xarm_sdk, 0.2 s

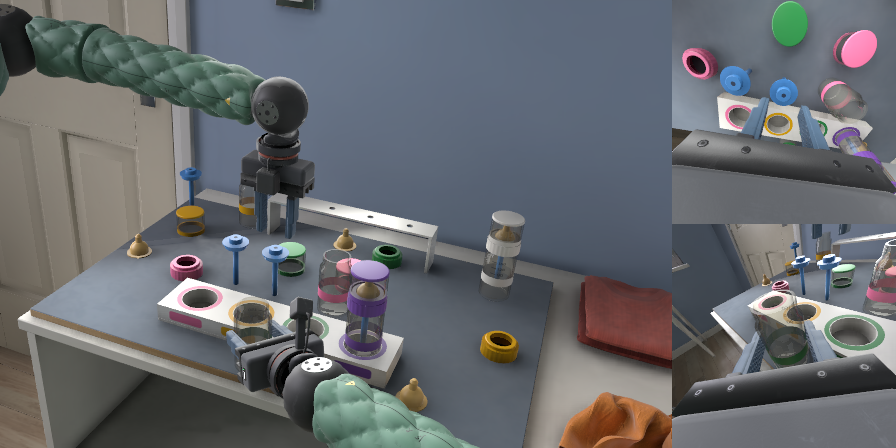R 573 0 74, 26 94 -22, 96 -27 0, 54. L 719 125 154, -1 0 -100, 41 -91 0, 42. Base. Camera 64 -633 675, 65 61 -45, 71 -70 6
right.set_servo_cartesian([572.7, -0.4, 74.2, 179.9, -77.0, 74.3])
right.set_gripper_position(420)
left.set_servo_cartesian([719.3, 125.4, 153.9, -179.8, 0.3, 24.0])
left.set_gripper_position(323)
base.move(0.0, 0.0, 0.0)

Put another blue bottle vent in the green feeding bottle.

right.set_servo_cartesian([572.8, -0.3, 74.2, 179.9, -77.1, 74.4])
right.set_gripper_position(382)
left.set_servo_cartesian([723.0, 129.0, 147.2, -179.9, 0.0, 24.1])
